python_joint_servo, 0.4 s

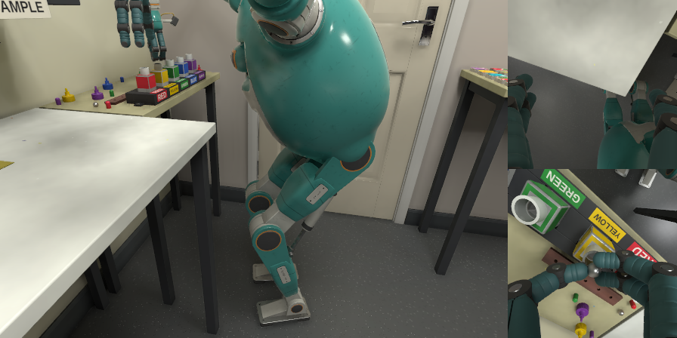R joints 139 79 -99 124 -71 79 136, 421 -188 910, 0 -1 -100, -41 91 -1, 5, tips 0 -13 129, 12 9 130, -12 10 131. L joints 140 94 -79 129 -57 98 -22, 358 240 1015, 0 0 -100, 0 -100 0, 126, tips 0 75 145, 12 -74 147, -12 -74 147. Torso joints 364. Base. Camera 210 879 1056, -9 -88 -46, -100 10 1
right.servo_j([2.422, 1.374, -1.731, 2.172, -1.240, 1.376, 2.368])
right.gripper.move(0.005)
right.move_thumb(0.000, -0.013, 0.129)
right.move_index(0.012, 0.009, 0.130)
right.move_middle(-0.012, 0.010, 0.131)
left.servo_j([2.450, 1.640, -1.380, 2.254, -0.997, 1.705, -0.387])
left.gripper.move(0.126)
left.move_thumb(0.000, 0.075, 0.145)
left.move_index(0.012, -0.074, 0.147)
left.move_middle(-0.012, -0.074, 0.147)
torso.move(0.364)
base.move(0.000, 0.000, 0.000)

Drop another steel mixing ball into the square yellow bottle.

right.servo_j([2.410, 1.375, -1.732, 2.184, -1.254, 1.360, 2.372])
right.gripper.move(0.000)
right.move_thumb(0.000, -0.009, 0.127)
right.move_index(0.012, 0.005, 0.128)
right.move_middle(-0.012, 0.005, 0.128)
